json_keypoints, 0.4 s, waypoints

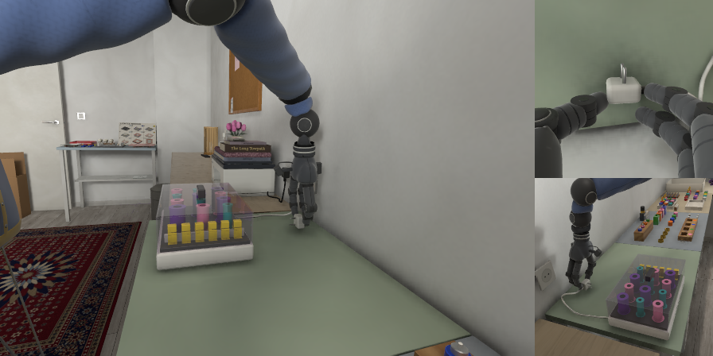R 915 -36 48, 10 12 -99, 13 98 13, 36, tips 0 -29 176, 15 33 178, -15 25 176. Base. Camera 556 -750 301, 32 93 -18, 95 -32 4
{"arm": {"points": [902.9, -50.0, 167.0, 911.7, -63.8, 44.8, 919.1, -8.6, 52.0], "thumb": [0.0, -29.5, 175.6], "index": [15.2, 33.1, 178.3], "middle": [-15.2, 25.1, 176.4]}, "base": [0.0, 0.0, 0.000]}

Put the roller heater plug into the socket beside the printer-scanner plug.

{"arm": {"points": [816.0, -50.0, 167.1, 822.3, -58.0, 45.8, 837.7, -20.3, 51.1], "thumb": [0.0, -22.2, 173.7], "index": [15.2, 21.8, 175.2], "middle": [-15.2, 23.7, 176.0]}, "base": [-0.2, 0.1, 0.000]}
